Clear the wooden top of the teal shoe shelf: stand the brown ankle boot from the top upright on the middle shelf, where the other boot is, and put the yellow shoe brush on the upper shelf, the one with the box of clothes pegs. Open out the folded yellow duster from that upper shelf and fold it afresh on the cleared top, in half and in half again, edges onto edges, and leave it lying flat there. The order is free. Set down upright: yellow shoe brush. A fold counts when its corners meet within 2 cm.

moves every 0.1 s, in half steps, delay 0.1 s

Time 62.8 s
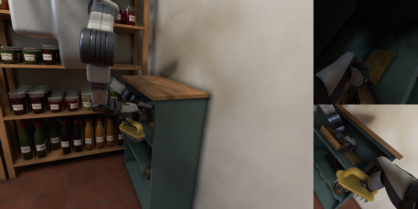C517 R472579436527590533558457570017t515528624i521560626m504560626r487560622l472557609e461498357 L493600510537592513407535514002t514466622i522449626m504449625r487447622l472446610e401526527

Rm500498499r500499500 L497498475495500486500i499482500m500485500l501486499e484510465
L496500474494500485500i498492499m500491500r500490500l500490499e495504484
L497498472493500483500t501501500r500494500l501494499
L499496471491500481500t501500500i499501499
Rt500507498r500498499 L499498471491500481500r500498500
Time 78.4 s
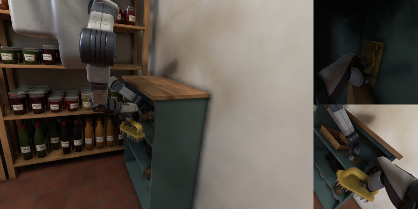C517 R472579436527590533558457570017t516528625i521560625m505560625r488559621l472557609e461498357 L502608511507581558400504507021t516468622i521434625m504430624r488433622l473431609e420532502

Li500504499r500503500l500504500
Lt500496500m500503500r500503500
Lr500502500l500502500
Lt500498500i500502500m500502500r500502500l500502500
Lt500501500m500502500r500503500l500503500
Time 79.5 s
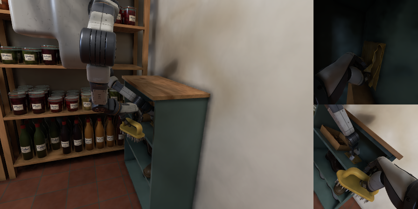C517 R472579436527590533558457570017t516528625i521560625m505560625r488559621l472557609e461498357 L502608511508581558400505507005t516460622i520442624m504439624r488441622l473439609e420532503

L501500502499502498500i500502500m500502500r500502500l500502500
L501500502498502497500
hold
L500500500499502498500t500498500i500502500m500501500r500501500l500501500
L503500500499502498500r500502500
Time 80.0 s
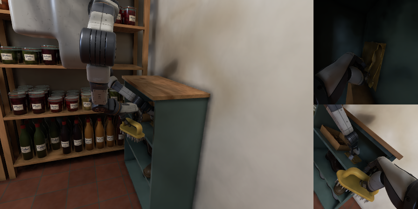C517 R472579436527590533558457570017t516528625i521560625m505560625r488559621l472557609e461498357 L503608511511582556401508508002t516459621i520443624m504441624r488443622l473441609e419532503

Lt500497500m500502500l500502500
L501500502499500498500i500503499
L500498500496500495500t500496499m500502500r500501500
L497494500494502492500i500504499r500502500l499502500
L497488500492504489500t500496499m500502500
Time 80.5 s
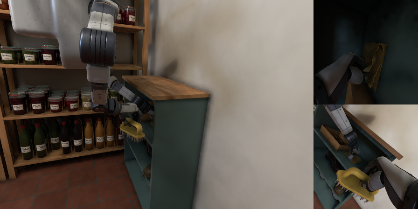C517 R472579436527590533558457570017t516528625i521560625m505560625r488559621l472557609e461498357 L503608511514583554401511509000t516458622i520444624m504443624r488446622l473443609e418532504

L496484501489504485500
Rt499508498m499500500r500499500 L496484501488502484500t500495499l500501500
L497484502488502484500i500505499r500501500
L496486501489504485500m500501499l500501500
L496486501489504485500t500495498i500506498m500502499r500502500l500501500
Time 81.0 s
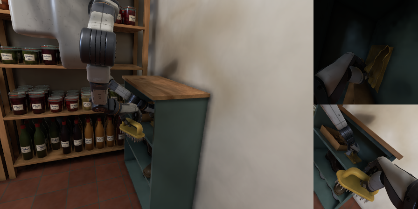C517 R472579436527590533558457570017t515528624i521560625m504560625r488559622l472557609e461498357 L502604511527585545404525510000t516458623i521444625m504444625r488447622l472445609e411532508

L496488501491502487500t500494498i500506498l500502500
L497492500493502490500
L500494500
L500498500
hold
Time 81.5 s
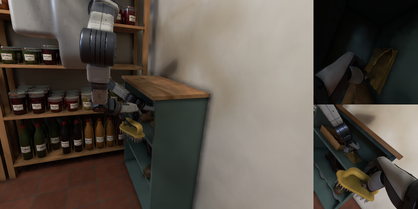C517 R472579436527590533558457570017t515528624i521560625m504560625r488559622l472557609e461498357 L502601511536585539407534511000t516458623i521444625m504445624r488449622l472447609e407532511

hold
L495496496499500498500
L490492493496500495500
L482486489492500493500
L474478484488500494500
L465474479484500492500
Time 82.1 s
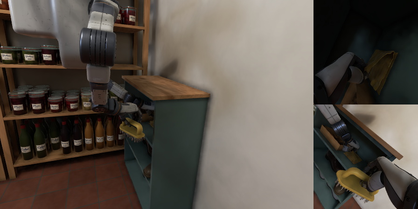C517 R472579436527590533558457570017t515528624i521560625m504560625r488559622l472557609e461498357 L499599509538585536408538509000t516458623i521444625m504445624r488449622l472447609e404531512

L460470475483498490500
L454470474484498492500
L448472476485500493500
L441476476483500497500
L437476474482500499500
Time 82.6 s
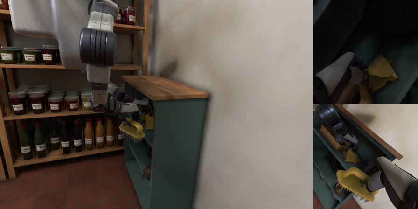C517 R472579436527590533558457570017t515528624i521560625m504560625r488559622l472557609e461498357 L486591502544587523411545502000t516458623i521444625m504445624r488449622l472447609e390528514

L434476474484500499500
Rt501507498r500498499 L431478473486500501500
L430478475484500502500
L431476476484502502500
Rt501507499m500498499 L434472481488506501500
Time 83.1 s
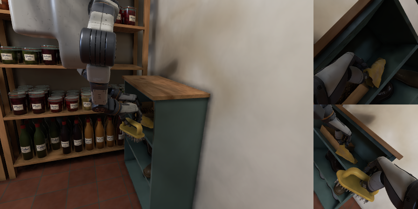C517 R472579436527590533558457570017t515528624i521560625m504560625r487559621l472557609e461498357 L468584494544589509410544495000t516458623i521444625m504445624r488449622l472447609e375519517

L432470485491508501500
L433466489496512501500
L435462493498514501500
L437462502500516503500e486440562
L441466514500518503500
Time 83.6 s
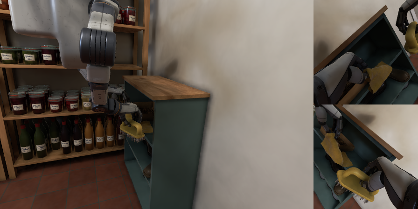C517 R472579436527590533558457570017t516528625i521560625m504559625r487559621l472557609e461498357 L449575491543590499410543502000t516458623i521444625m504445624r488449622l472447609e365505527

L450472529501518502500
L456476542501518502500
L467484549498516501500
L477490549498514501500
L485494538501510502500
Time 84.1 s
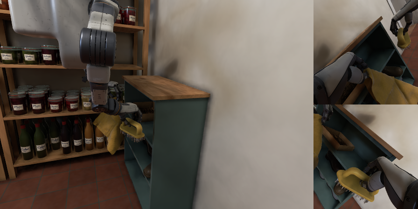C517 R472579436527590533558457570017t516528625i521560625m504559625r487559621l472557609e461498357 L437568500541591492410542516000t516458623i521444625m504445624r488449622l472447609e369488547

L490494527501508502500
hold
Rt499507498m500499500r500499500
hold
L500500500
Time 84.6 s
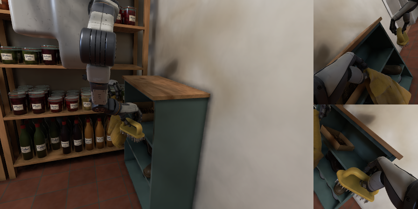C517 R472579436527590533558457570017t515528624i521560625m504559625r487559621l472557609e461498357 L435567505540591491411541521000t516458623i521444625m504445624r488449622l472447609e373482553

hold
hold
hold
hold
hold
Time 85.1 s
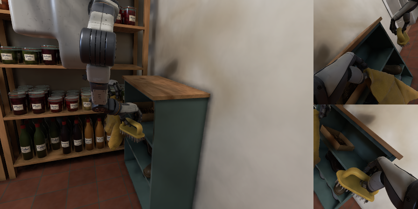C517 R472579436527590533558457570017t515528624i521560625m504559625r487559621l472557609e461498357 L435567505540591491411541521000t516458623i521444625m504445624r488449622l472447609e373482553

hold
hold
hold
hold
hold
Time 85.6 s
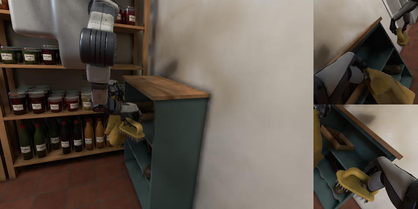C517 R472579436527590533558457570017t515528624i521560625m504559625r487559621l472557609e461498357 L435567505540591491411541521000t516458623i521444625m504445624r488449622l472447609e373482553

hold
hold
hold
hold
hold
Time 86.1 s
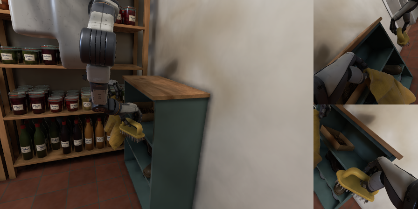C517 R472579436527590533558457570017t515528624i521560625m504559625r487559621l472557609e461498357 L435567505540591491411541521000t516458623i521444625m504445624r488449622l472447609e373482553

hold
hold
hold
hold
hold
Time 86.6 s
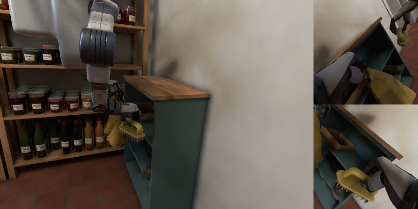C517 R472579436527590533558457570017t515528624i521560625m504559625r487559621l472557609e461498357 L435567505540591491411541521000t516458623i521444625m504445624r488449622l472447609e373482553

hold
hold
hold
hold
hold
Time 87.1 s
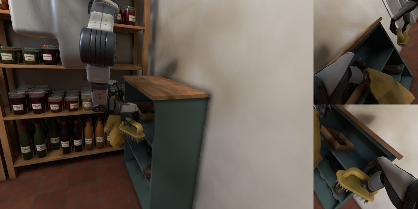C517 R472579436527590533558457570017t515528624i521560625m504559625r487559621l472557609e461498357 L435567505540591491411541521000t516458623i521444625m504445624r488449622l472447609e373482553

hold
hold
hold
hold
hold
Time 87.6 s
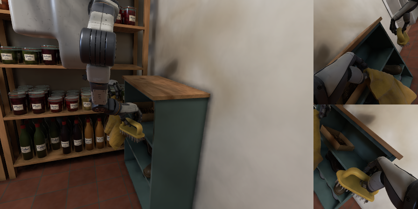C517 R472579436527590533558457570017t515528624i521560625m504559625r487559621l472557609e461498357 L435567505540591491411541521000t516458623i521444625m504445624r488449622l472447609e373482553

hold
hold
hold
hold
hold
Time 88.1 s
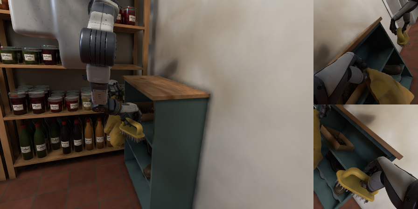C517 R472579436527590533558457570017t515528624i521560625m504559625r487559621l472557609e461498357 L435567505540591491411541521000t516458623i521444625m504445624r488449622l472447609e373482553

hold
hold
hold
hold
hold
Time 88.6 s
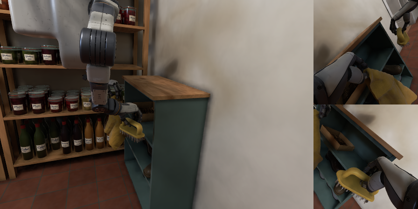C517 R472579436527590533558457570017t515528624i521560625m504559625r487559621l472557609e461498357 L435567505540591491411541521000t516458623i521444625m504445624r488449622l472447609e373482553

hold
hold
hold
hold
hold
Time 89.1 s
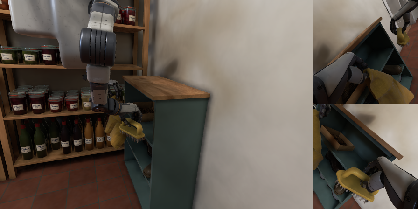C517 R472579436527590533558457570017t515528624i521560625m504559625r487559621l472557609e461498357 L435567505540591491411541521000t516458623i521444625m504445624r488449622l472447609e373482553

hold
hold
hold
hold
hold
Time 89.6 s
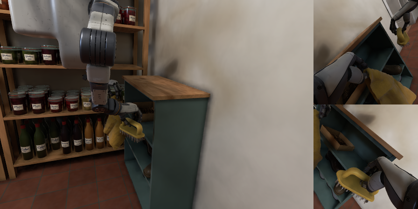C517 R472579436527590533558457570017t515528624i521560625m504559625r487559621l472557609e461498357 L435567505540591491411541521000t516458623i521444625m504445624r488449622l472447609e373482553

hold
hold
hold
hold
hold
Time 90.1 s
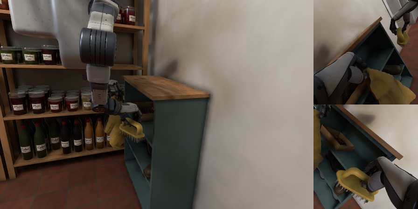C517 R472579436527590533558457570017t515528624i521560625m504559625r487559621l472557609e461498357 L435567505540591491411541521000t516458623i521444625m504445624r488449622l472447609e373482553

hold
hold
hold
hold
hold
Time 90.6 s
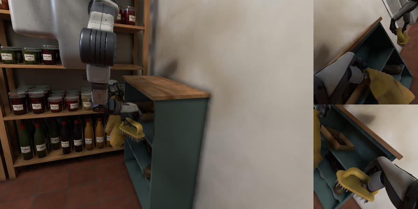C517 R472579436527590533558457570017t515528624i521560625m504559625r487559621l472557609e461498357 L435567505540591491411541521000t516458623i521444625m504445624r488449622l472447609e373482553

hold
hold
hold
hold
hold
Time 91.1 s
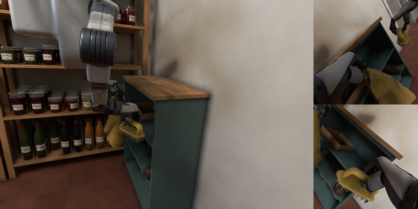C517 R472579436527590533558457570017t515528624i521560625m504559625r487559621l472557609e461498357 L435567505540591491411541521000t516458623i521444625m504445624r488449622l472447609e373482553

Rt501507499r501498499
hold
hold
hold
hold
R499502516500504500500
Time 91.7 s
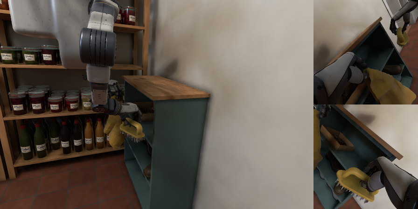C517 R472579436527590533558457570017t516528625i521560625m504559625r488559621l472557609e461498357 L435567505540591491411541521000t516458623i521444625m504445624r488449622l472447609e373482553

R496504535502508499500
R493510562502512499500
R497514581502514499500
R512516591502514499500
R531516586500512497500
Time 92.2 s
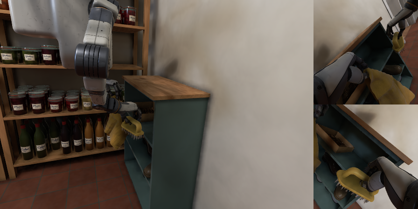C517 R471581448530590532563456564017t516528625i521560625m504559625r488559621l472557609e454509364 L435567505540591491411541521000t516458623i521444625m504445624r488449622l472447609e373482553

R548516576499508498500
R562516564500504500500
R563514553501502502500
R558512542
R549508533498502501500
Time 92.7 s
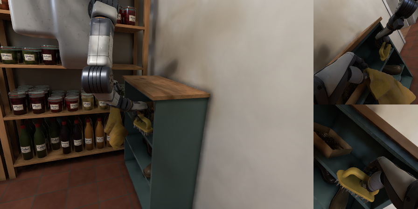C517 R485586468533590529567456559017t516528625i521560625m504559625r488559621l472557609e454522379 L435567505540591491411541521000t516458623i521444625m504445624r488449622l472447609e373482553

R542506527
R530506520t500507498r499500500e523508521
R527506517
R526506516
R525504514
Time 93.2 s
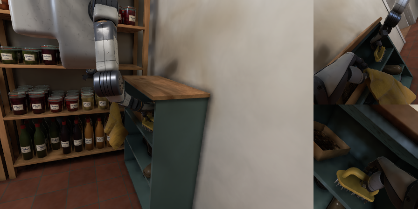C517 R495588475533590528568457559017t516528624i521560625m504559625r487559621l472557609e459525386 L435567505540591491411541521000t516458623i521444625m504445624r488449622l472447609e373482553

R519506513
R517510510
R509512506
R504512502
R500510500t500507499r501498499
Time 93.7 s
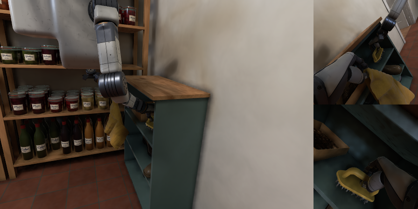C517 R500591478533590528568457559017t516528624i521560625m504559625r487559621l472557609e461527390 L435567505540591491411541521000t516458623i521444625m504445624r488449622l472447609e373482553

R500508500
R500504500498502501500
Rr500499500
R500498500500500500500
hold
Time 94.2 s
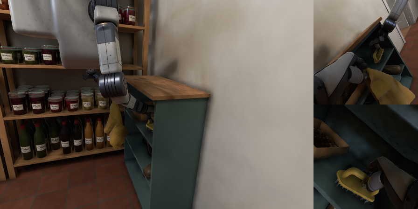C517 R501593478533591527569458558017t515528625i521560625m504559625r488559621l472557609e461527391 L435567505540591491411541521000t516458623i521444625m504445624r488449622l472447609e373482553

hold
hold
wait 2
R500502500
hold
R498502501t499505499i499496499
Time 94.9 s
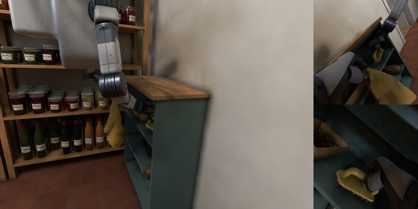C517 R501593478533590528569457559017t515528625i521560625m504559625r488559621l472557609e461527391 L435567505540591491411541521000t516458623i521444625m504445624r488449622l472447609e373482553

R498502501t500502500i500499500r500499500
R500502500t500499500i500501500m500501500r500501500l500501500
Rt500497500i500503500m500504500r500504500l500504500
Rt500495500i500505500m500506500r500506500l500506500
Rt500484499i500519499m500516500r500516500l500520500
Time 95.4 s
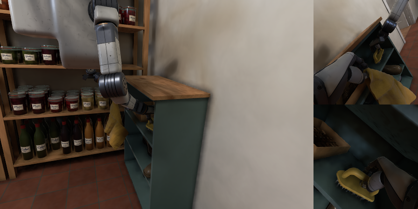C517 R500593478533590528569457559021t515525625i521561626m504560625r488560621l472558609e461527391 L435567505540591491411541521000t516458623i521444625m504445624r488449622l472447609e373482553

Rt500482499i500518500m500517500l500519501
Rt500490499m500514500r500512500l499515500
Rt500499500r500508500l501509499
Rt500504500i500501500
hold
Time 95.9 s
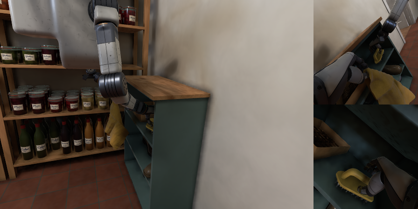C517 R501593478533590528569457559055t515510624i521580626m504580625r488578621l472580610e461527391 L435567505540591491411541521000t516458623i521444625m504445624r488449622l472447609e373482553

Rl500501500
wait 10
R497498500
R494492495
R490486490
R485480486
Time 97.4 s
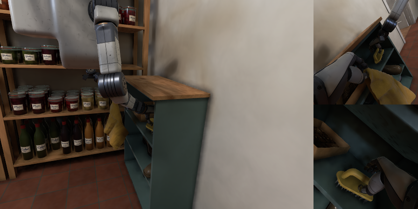C517 R500592477533590528569457559053t515513624i521580626m504580625r488581621l472583609e461527390 L435567505540591491411541521000t516458623i521444625m504445624r488449622l472447609e373482553

R480476483t500502500i500499500r500499500l500499500
R468476474t500506500i500497500m500499500
R460476465t500501500i500499500m501500500
R451478457502500499500m500499500
R446482453505498496500t500493500i500506500m500505500r500505500l500505500
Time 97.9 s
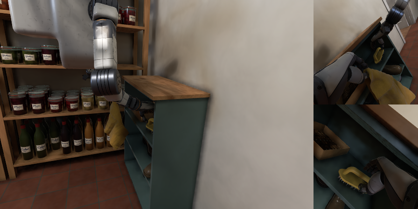C517 R491586470533590528569457559048t515516624i521579626m504580625r488580621l472582609e458523382 L435567505540591491411541521000t516458623i521444625m504445624r488449622l472447609e373482553

R443490452509496491500
R446498453512496486500m500504500
R450504452517494483500
R458506449519492479500
R468508439521492477500
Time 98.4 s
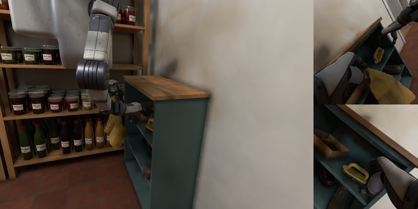C517 R478584458540584537562445557060t515510624i521584626m504584625r488585621l472587609e452517372 L435567505540591491411541521000t516458623i521444625m504445624r488449622l472447609e373482553

R476510426520492480500
R487512411519494481500e510492493
R494512403520494483500
R498510410518496484500
R499510421513496488500
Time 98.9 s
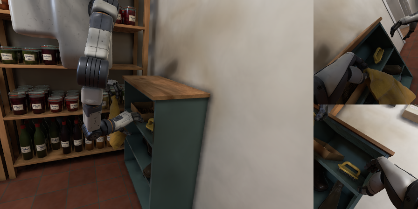C517 R473585435552564556544423547060t515510624i521584626m504584625r488585621l472587609e453515370 L435567505540591491411541521000t516458623i521444625m504445624r488449622l472447609e373482553

R500506446509498491500
R502504466505500494500
R501502484
hold
hold
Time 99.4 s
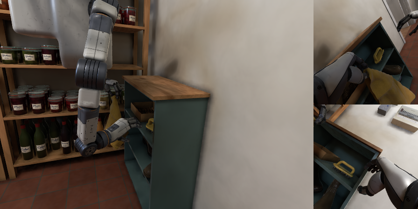C517 R473586424555557561538418543060t515510624i521584626m504584625r488585621l472587609e451517371 L435567505540591491411541521000t516458623i521444625m504445624r488449622l472447609e373482553

R502500499500500500500
hold
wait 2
R501494502 L500494500
R501484502e501484502 L500482500e500482500
R500470500e501470504 L500470500e499470498
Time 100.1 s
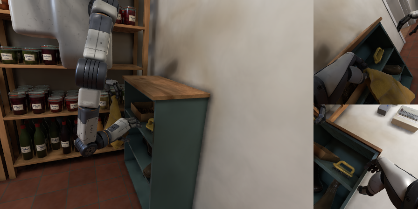C517 R473586424555557561538418543060t515510624i521584626m504584625r488585621l472587609e451516371 L435567505540591491411541521000t516458623i521444625m504445624r488449622l472447609e373482553

R500460500e500460503 L500462500e499460498
R500452500e502454496 L500452500e502454503
R500446500e503448490 L500444500e505448506
R499452498e502454496 L500452500e502454503
R500456500e502458499 L500456500e500458500
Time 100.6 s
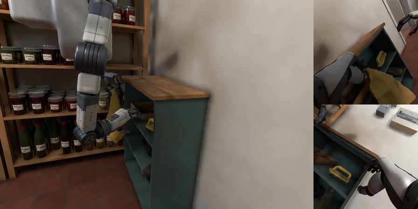C517 R473574424555557561538418543060t515510624i521584626m504584625r488585621l472587609e452505370 L435555505540591491411541521000t516458623i521444625m504445624r488449622l472447609e374470554

R500460500e500460503 L500460500e499460498
R500462500e498462504 L500462500e499462498
R500456500e500458500 L500456500e500456500
R500456500e500458500 L500458500e500458500
R500456500e500458500 L500458500e500458500
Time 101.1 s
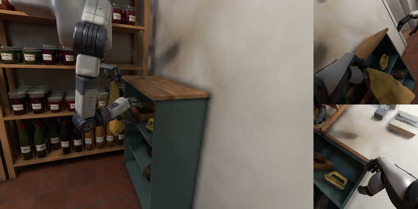C517 R473562424555557561538418543060t515510624i521584626m504584625r488585621l472587609e452493370 L435543505540591491411541521000t516458623i521444625m504445624r488449622l472447609e374458554

R500456500e498458501 L500456500e500456500
R500460500e498460504 L500458500e499458498
R498456501e498458501 L500456500e500456500
R500458500e498460501 L500458500e499458498
R500466500e498464507 L500466500e496464495
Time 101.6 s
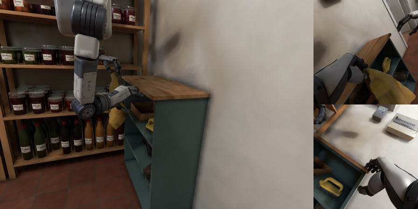C517 R473550424555557561538418543060t515510624i521584626m504584625r488585621l472587609e452481370 L435531505540591491411541521000t516458623i521444625m504445624r488449622l472447609e374446554

R500478500e497476512 L500478500e495476494
hold
hold
hold
hold
